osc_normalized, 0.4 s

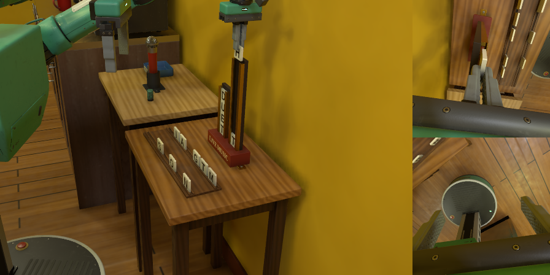R 456 -209 447, 0 0 -100, 0 -100 0, 110. L 719 156 376, 0 1 -100, -91 -40 0, 5. Base. Camera 671 -1078 725, -3 88 -47, 100 4 2

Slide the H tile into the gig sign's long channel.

[-0.001, 0.002, 0.001, 0.000, 0.000, 0.000, -1.00, 0.002, 0.005, -0.098, 0.000, 0.000, 0.000, 1.00, 0.000, 0.000, 0.000]
